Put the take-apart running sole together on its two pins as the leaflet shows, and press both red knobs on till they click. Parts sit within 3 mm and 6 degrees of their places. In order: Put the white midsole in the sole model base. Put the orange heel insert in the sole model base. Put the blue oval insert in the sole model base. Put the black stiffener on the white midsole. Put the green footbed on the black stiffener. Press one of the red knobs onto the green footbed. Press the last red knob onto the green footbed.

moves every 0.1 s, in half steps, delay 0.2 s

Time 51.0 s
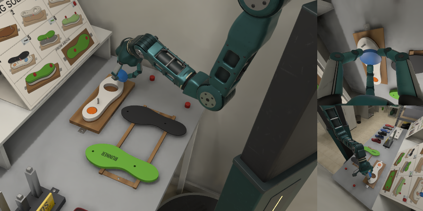C545 R478706501478596515543523413043t500471652i525515652m473516652e548662437

R465508495485472480500i480491491m519490492
R465512495487472481500i480491491m519490492
R477528494490480490500i480491491m519490492
R488542496495490496500i480491491m519490492
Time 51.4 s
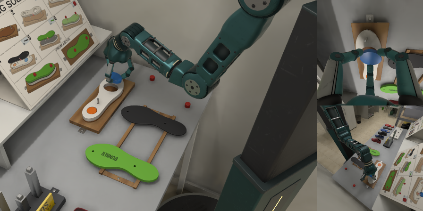C545 R470709499494600499565503424043t500471652i525515652m473516652e537658445

R498532499i480491491m519490492
R500510500i480491491m519490492
Ri480491491m519490492
Ri480491491m519490492
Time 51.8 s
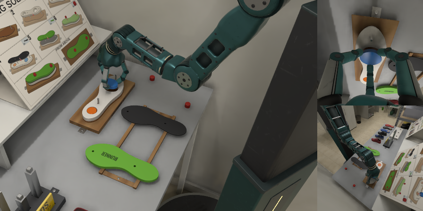C545 R469715499496600497568500427043t500471652i525515652m473516652e535657447

R500502500i480491491m519490492
R500510500i480491491m519490492
R501516498500500503500i480491491m519490492
R501512498i480491491m519490492
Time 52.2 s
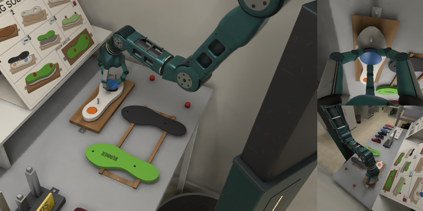C545 R469716498496600497568501427043t500471652i525515652m473516652e535657446

Ri480491491m519490492
Ri480491491m519490492
Ri480491491m519490492
Rt500511496i485493494m514492495
R500500500t500504499i495498499m505497499
R500502500t500499500i501500500m499500500
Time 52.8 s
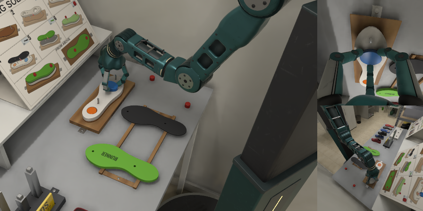C545 R469717498495600497568502427043t500471652i525515652m473516652e536657446

Rt500499500
Rt500498500i502501500m499501500
Rt500498500i502501500m499501500
Rt500494500i506504501m496503500
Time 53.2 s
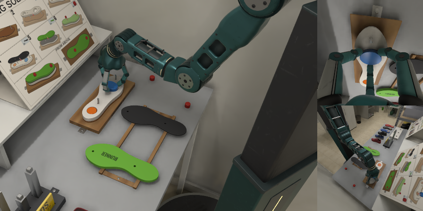C545 R469717498495600497568502427047t500469653i526515652m471517652e536657446

Ri508504501m495503500
Ri508505501m497501500
R502498501i508504501
R502482501500504503500t500494500i512507500m496502500
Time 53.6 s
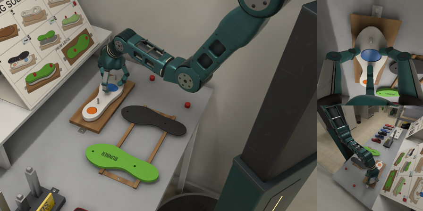C545 R469717498495600497568502427057t500463653i530518652m467519653e536657446

R501464498505508507500t500488500i516509499m491505500
R503454497510518513500t500484500i513507500m487508500
R508456494512524517500t500483500i511507500m484509500
R510460490512528520500t500483500i511506500m484509500
